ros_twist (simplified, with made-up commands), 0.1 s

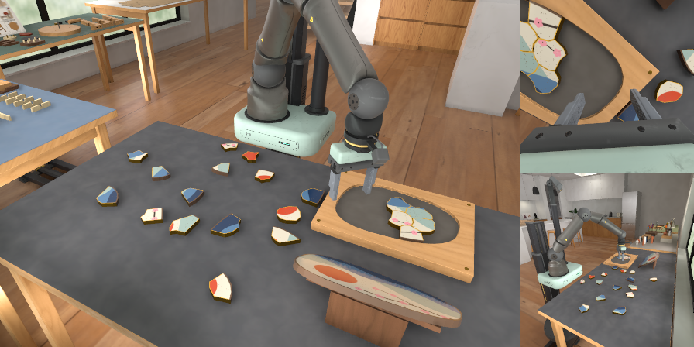R 432 405 852, 0 0 -100, 69 -73 0, 76. Base. Camera 1115 514 1339, -74 -37 -56, -46 89 1

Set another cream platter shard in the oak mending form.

twist: {linear: {x: 0.142, y: -0.244, z: -0.002}, angular: {x: 0.01, y: -0.01, z: -0.20}}
gripper: {position: 0.076}
cmd_vel: {linear: {x: 0.000, y: 0.000}, angular: {z: 0.00}}
